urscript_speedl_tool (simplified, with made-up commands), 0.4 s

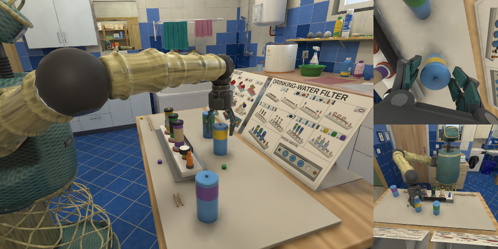R 115 316 727, 0 100 0, 94 0 -35, 73. Base. Camera 431, -2 37 93, 100 5 0

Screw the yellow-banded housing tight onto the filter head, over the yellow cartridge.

speedl(in_tool([-0.002, -0.001, 0.003, 0.00, 0.00, 0.00]), a=5)
rq_move(150)
set_base([0.000, 0.000, 0.000])
